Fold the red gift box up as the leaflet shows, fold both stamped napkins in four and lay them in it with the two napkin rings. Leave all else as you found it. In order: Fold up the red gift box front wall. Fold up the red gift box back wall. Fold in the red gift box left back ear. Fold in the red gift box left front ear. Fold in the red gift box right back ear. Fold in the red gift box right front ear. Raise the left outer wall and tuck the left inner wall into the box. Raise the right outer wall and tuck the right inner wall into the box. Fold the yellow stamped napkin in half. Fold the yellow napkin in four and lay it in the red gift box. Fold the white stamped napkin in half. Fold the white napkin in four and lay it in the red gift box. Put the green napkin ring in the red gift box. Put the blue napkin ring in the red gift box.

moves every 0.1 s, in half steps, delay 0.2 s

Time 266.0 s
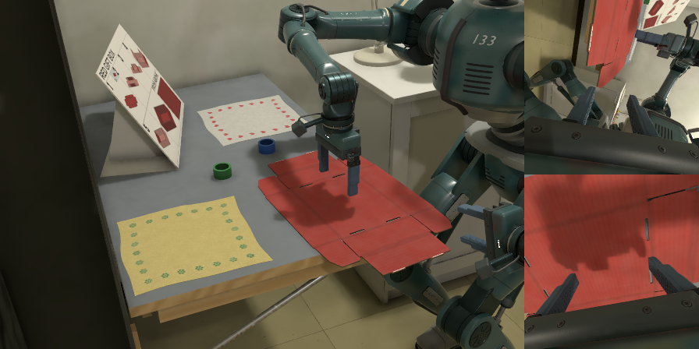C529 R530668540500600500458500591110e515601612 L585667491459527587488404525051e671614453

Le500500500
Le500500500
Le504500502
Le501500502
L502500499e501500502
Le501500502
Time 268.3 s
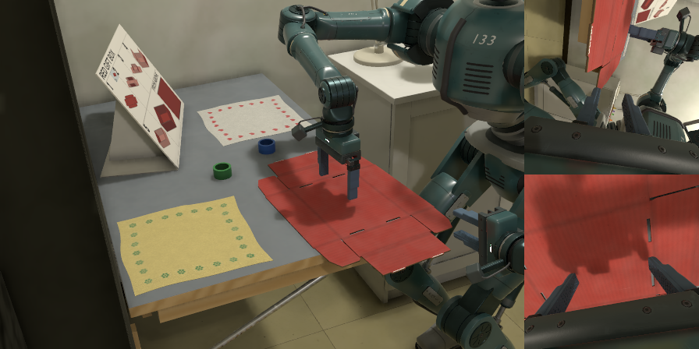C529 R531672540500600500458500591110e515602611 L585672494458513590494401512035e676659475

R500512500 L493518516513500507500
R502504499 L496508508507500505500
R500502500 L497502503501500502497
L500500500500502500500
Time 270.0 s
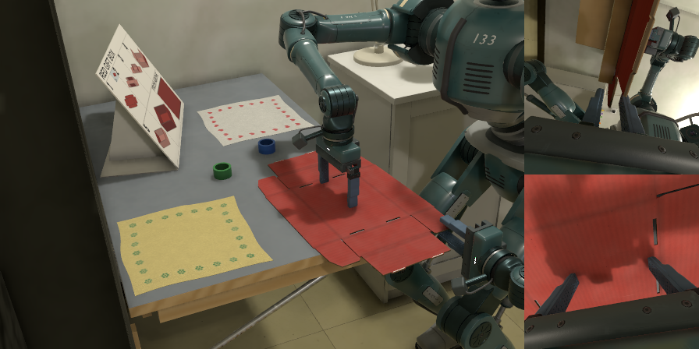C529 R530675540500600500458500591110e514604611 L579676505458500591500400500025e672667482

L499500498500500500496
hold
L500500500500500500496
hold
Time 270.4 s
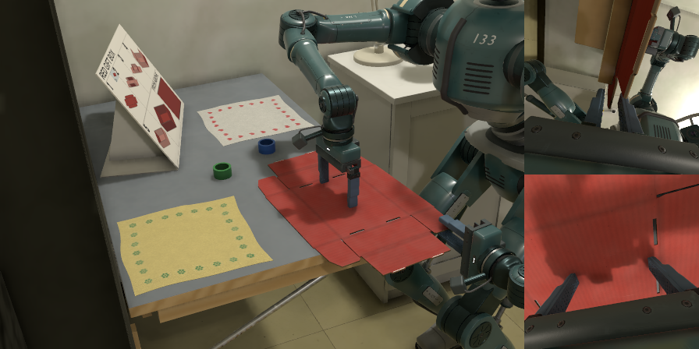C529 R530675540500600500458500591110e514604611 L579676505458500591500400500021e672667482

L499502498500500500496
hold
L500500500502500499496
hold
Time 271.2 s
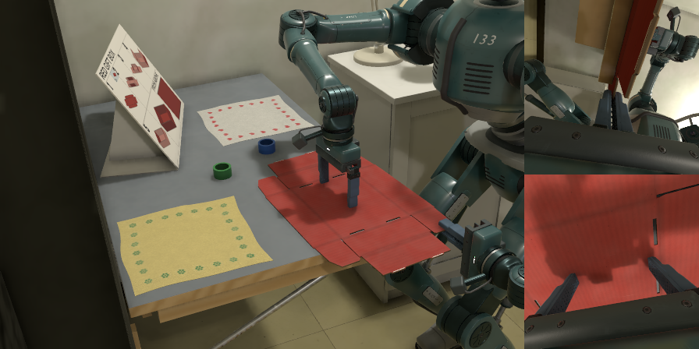C529 R530675540500600500458500591110e514604611 L579676505458500591500400500004e672667482

hold
hold
L500498500502500496500
L500496500505500491506
L500494500507500484500
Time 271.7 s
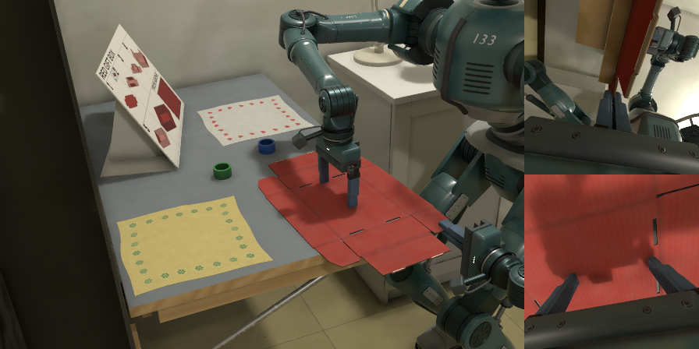C529 R530675540500600500458500591110e514604611 L579676505458500591500400500002e672667482

L499492498512500477500
L499490498514500473500
L497490500515500470500
L497490500516500469500
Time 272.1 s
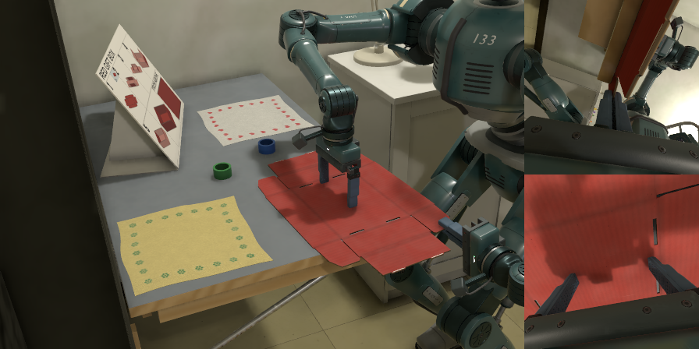C529 R530675540500600500458500591110e514604611 L579675505458500591486401494002e673666480

L496490498516500469500
L496490498516500469500
L496490498516500469500
L496490498516500469500
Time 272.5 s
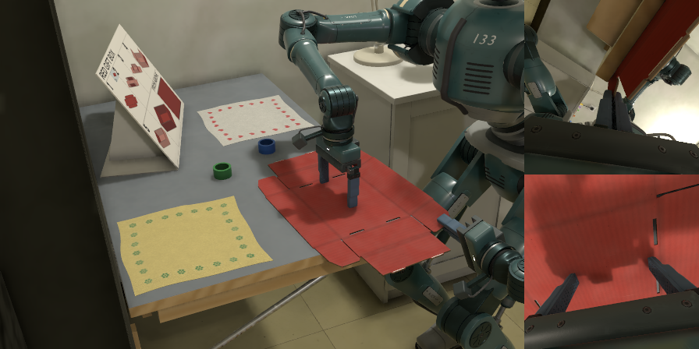C529 R530675540500600500458500591110e514604611 L579673504458501591462409483003e673662476

L493490498515500470500
L493490498515500470500
L493492498517500471500e496484483
L493492498517500471500
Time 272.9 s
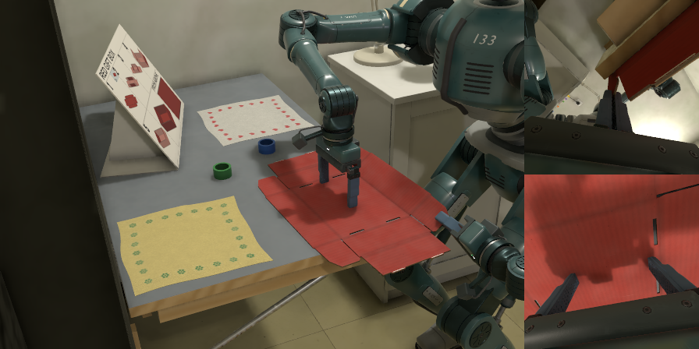C529 R530675540500600500458500591110e514604611 L577671504458501591443422474003e673659473

L492492496516500469500
L492492496516500469500
L492492496516500469500
L492494496515500470500
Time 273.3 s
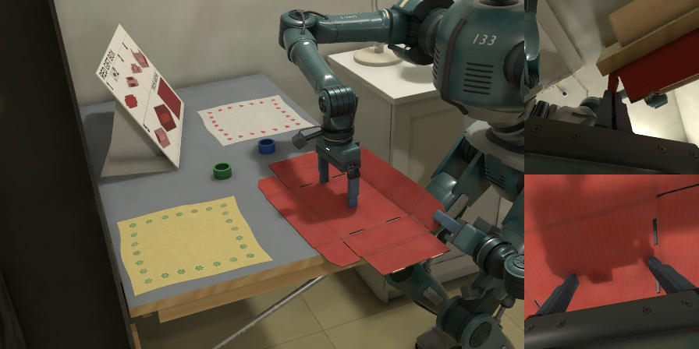C529 R530675540500600500458500591110e514604611 L576669503458501591427441467003e671656469

L492494496515500470500
L490494498516500469500
L489494496516500469500
L489496496516498469500
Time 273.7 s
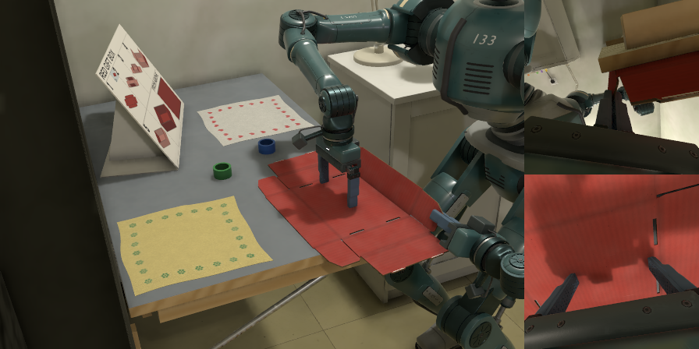C529 R530675540500600500458500591110e514604611 L575668502458501591417459462003e670654467

L489496496516498472500
L490498498516500472500
L489498496516500469500e492502499
L489498496516498469500e493510503
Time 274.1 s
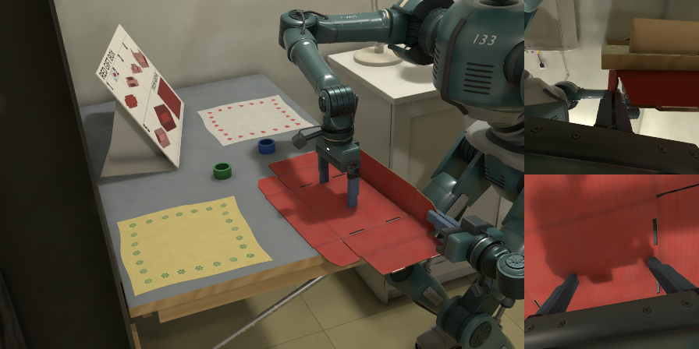C529 R530675540500600500458500591110e514604611 L572668501458501591410486459003e668652465

L489498496515498470500e493506501
L489500496515500470500
L489500496515500470500
L490502498515498470500
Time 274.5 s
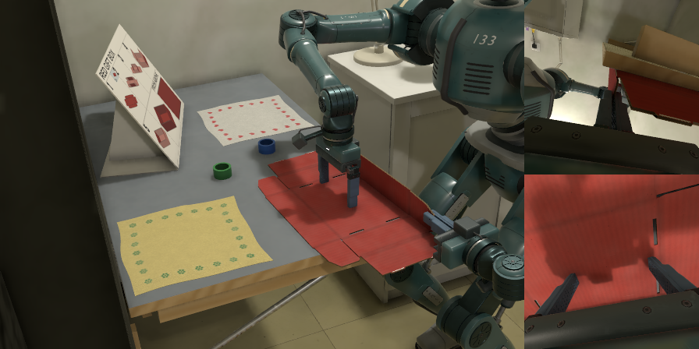C529 R530675540500600500458500591110e514604611 L571667500458501591409508458003e666653465

L490502498514498473500e494504502
L493500498512500480500e495512507
L494500499508500488510
L497500500502498496505
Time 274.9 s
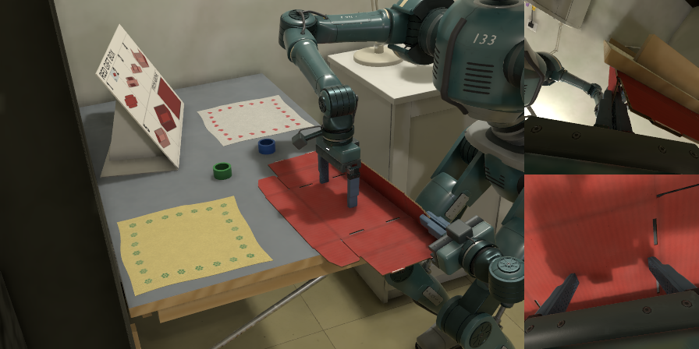C529 R530675540500600500458500591110e514604611 L569668500458500591414531460003e664654464

L500500500498498504505
L503500503494500512500
L505500503492500519514
L505500503490498523500
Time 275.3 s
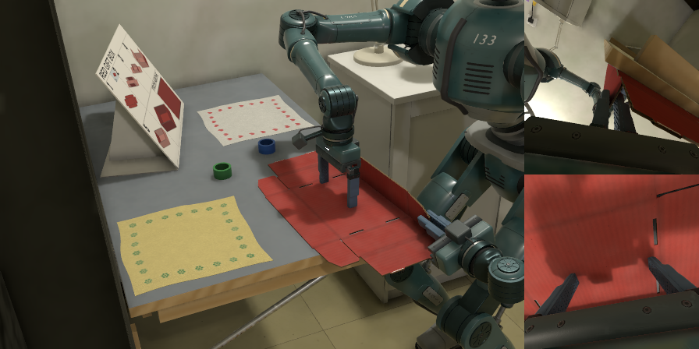C529 R530675540500600500458500591110e514604611 L569667500458500591413529460014e664654465

L507500502489498524508
L507500502489500524500
L505498503489500522500
L504498502493500516500
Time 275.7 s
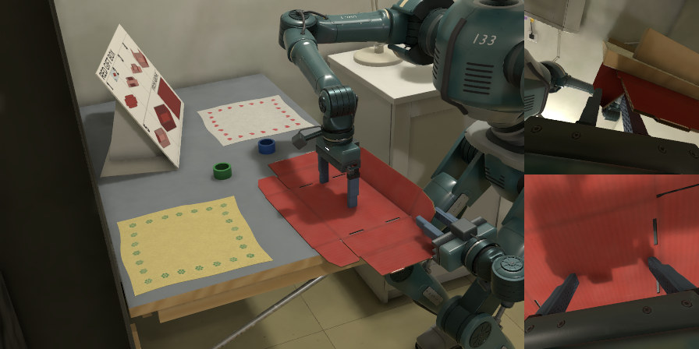C529 R530675540500600500458500591110e514604611 L570667500458500591410509458031e666655466

L503500500495500509500
R501508502
L500500500500500500503
hold
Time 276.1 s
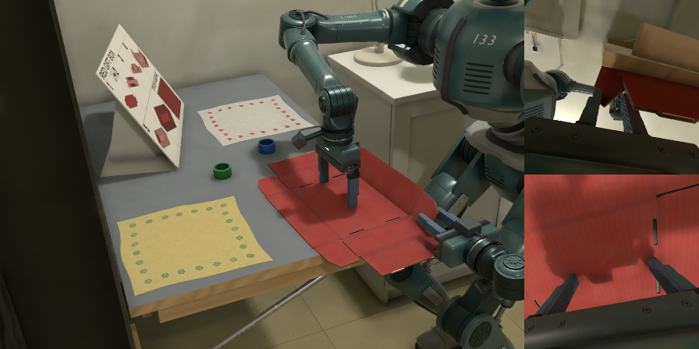C529 R530675540500600500458500591110e515604611 L571667501458500591409500458031e667656467

hold
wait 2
L500500500500500503495
L501500502497500505500
L501498502495500509493
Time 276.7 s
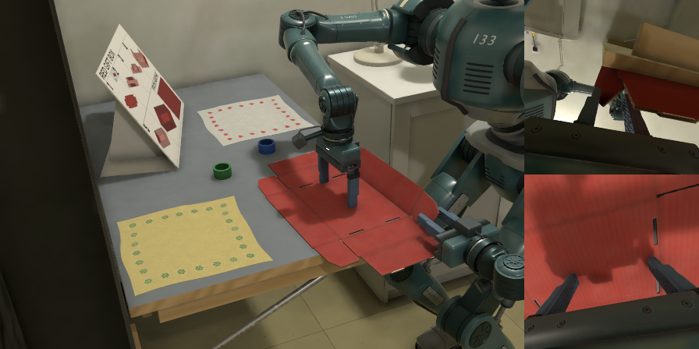C529 R530675540500600500458500591110e514604611 L571667501458500591409500458034e667656467

L504496502494500512500
L504498502496500511493
L501498502498500507500
L500498500500500503497
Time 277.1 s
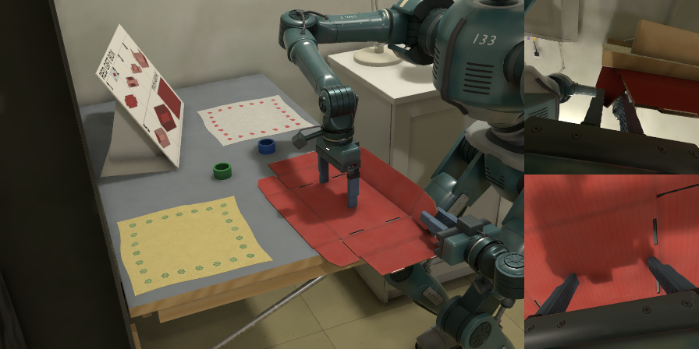C529 R530675540500600500458500591110e514604611 L572667501458500591410492458019e668656468

L500500500500500500496
hold
L498500501500500500495
hold
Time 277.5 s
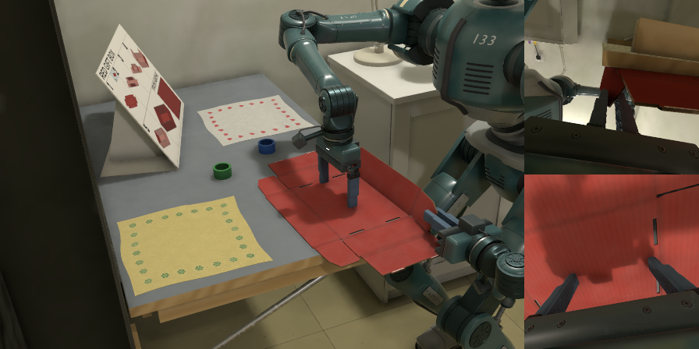C529 R530675540500600500458500591110e514604611 L572667501458500591410489458013e668656468

L498498501500500500497
hold
L498498501502500499497
hold
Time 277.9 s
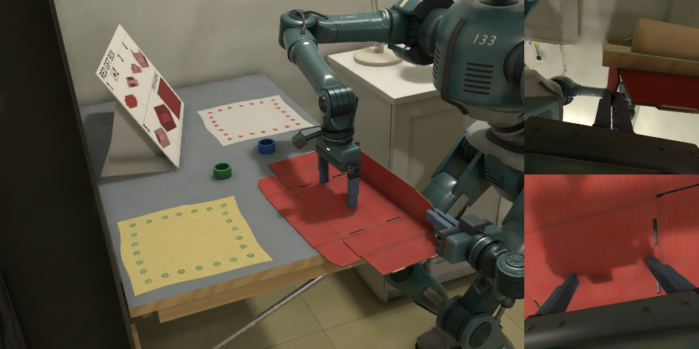C529 R530675540500600500458500591110e514604611 L572667501458500591410489459003e668656468

hold
L497500500502498496504
L494500499505498491500
L493500498507500484500
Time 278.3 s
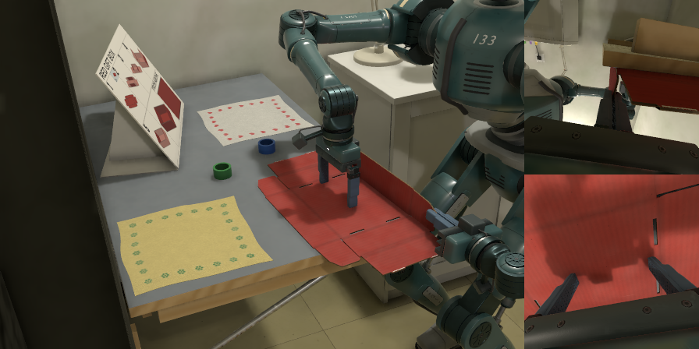C529 R530675540500600500458500591110e514604611 L572667501458500591410490459002e668656468

L490498498511500478500
L489500496514498473500
L489500496515498470500
L487500497515500470500
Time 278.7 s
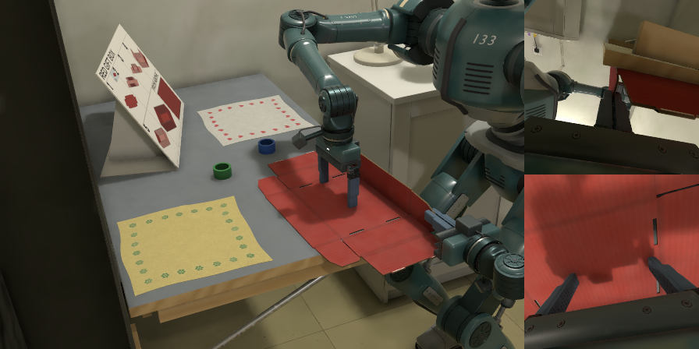C529 R530675540500600500458500591110e514604611 L571667501458500591409504459002e666655466

L487502497515500470500
L487502497515498470500
L487502497515498470500
L487504497515498470500
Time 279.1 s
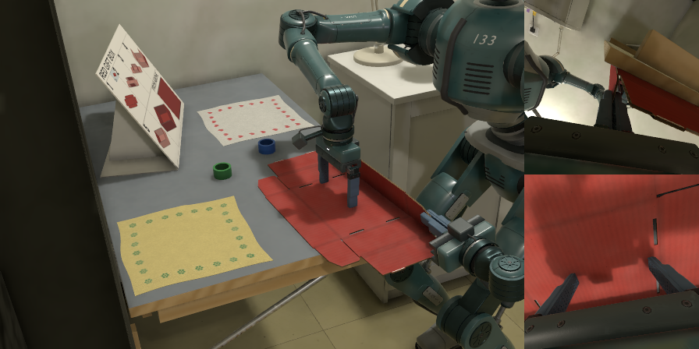C529 R530675540500600500458500591110e514604611 L569667500459500591413528460002e664654465

L489504496515498470500
L490504498513500471500
L490504498513500474500
L492504499511500481500
